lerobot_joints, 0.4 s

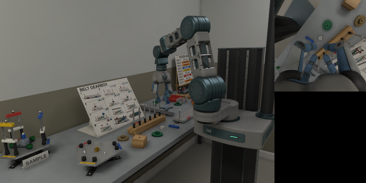R joints 3 110 10 108 0 62 -23, 92 -332 187, 0 0 -100, 2 -100 0, 36, tips 0 -27 158, 27 0 157, 0 27 157, -28 0 158. Torso joints 589. Base. Camera 1060 354 492, -73 -65 -22, -66 75 -4
{"j1.pos": 3.0, "j2.pos": 109.5, "j3.pos": 9.9, "j4.pos": 108.3, "j5.pos": -0.2, "j6.pos": 61.9, "j7.pos": -23.3, "grip.pos": 22, "thumb_x.pos": 0.0, "thumb_y.pos": -27.5, "thumb_z.pos": 157.6, "index_x.pos": 27.0, "index_y.pos": 0.0, "index_z.pos": 157.3, "middle_x.pos": 0.0, "middle_y.pos": 27.3, "middle_z.pos": 157.3, "ring_x.pos": -27.6, "ring_y.pos": 0.0, "ring_z.pos": 157.7, "t1.pos": 588.7, "forward.pos": 0.0, "left.pos": 0.0, "turn_left.pos": 0.0}

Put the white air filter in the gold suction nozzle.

{"j1.pos": 2.5, "j2.pos": 109.8, "j3.pos": 12.4, "j4.pos": 110.6, "j5.pos": 0.1, "j6.pos": 57.0, "j7.pos": -23.2, "grip.pos": 23, "thumb_x.pos": 0.0, "thumb_y.pos": -27.5, "thumb_z.pos": 157.9, "index_x.pos": 27.4, "index_y.pos": 0.0, "index_z.pos": 157.3, "middle_x.pos": 0.0, "middle_y.pos": 27.7, "middle_z.pos": 157.4, "ring_x.pos": -27.7, "ring_y.pos": 0.0, "ring_z.pos": 157.6, "t1.pos": 588.6, "forward.pos": 0.0, "left.pos": 0.0, "turn_left.pos": 0.0}
